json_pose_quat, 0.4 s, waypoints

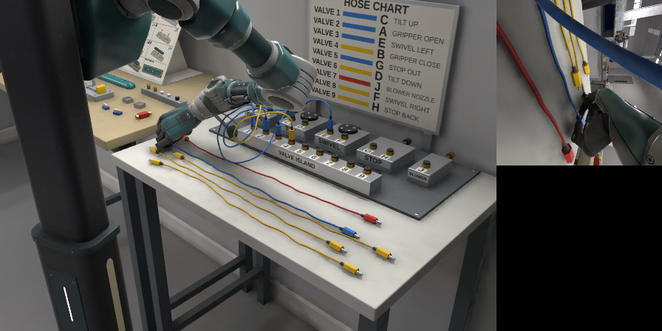R 393 131 2, 21 66 -72, -95 31 0, 1, tips 17 35 105, 20 59 106, 6 43 70, -10 40 62, -21 40 56. Base. Camera -656 -643 600, 79 39 -46, 43 -90 -2
{"arm": {"position": [0.393, 0.131, 0.002], "rotation": [0.303, -0.544, 0.750, 0.221], "gripper": 0.001, "thumb": [0.017, 0.035, 0.105], "index": [0.020, 0.059, 0.106], "middle": [0.006, 0.043, 0.070], "ring": [-0.010, 0.040, 0.062], "little": [-0.021, 0.040, 0.056]}, "base": [0.000, 0.000, 0.000]}

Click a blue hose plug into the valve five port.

{"arm": {"position": [0.394, 0.129, -0.001], "rotation": [0.304, -0.546, 0.750, 0.216], "thumb": [0.020, 0.051, 0.096], "index": [0.022, 0.044, 0.098], "middle": [0.006, 0.044, 0.066], "ring": [-0.010, 0.040, 0.058], "little": [-0.020, 0.040, 0.055]}}
